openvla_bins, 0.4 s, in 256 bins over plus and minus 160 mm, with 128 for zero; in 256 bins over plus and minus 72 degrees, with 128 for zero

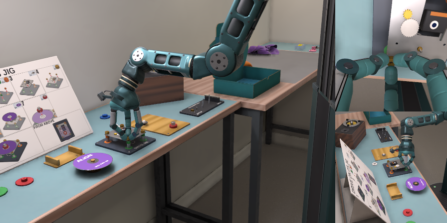R -126 74 1307, 5 95 32, 86 -21 47, 8, tips 0 -12 153, 11 6 152, -11 6 152. Base. Camera 543, -3 -95 -32

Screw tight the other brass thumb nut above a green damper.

128 127 128 130 182 147 0 128 128 128 129 128 128 128 128 128 128 128 128
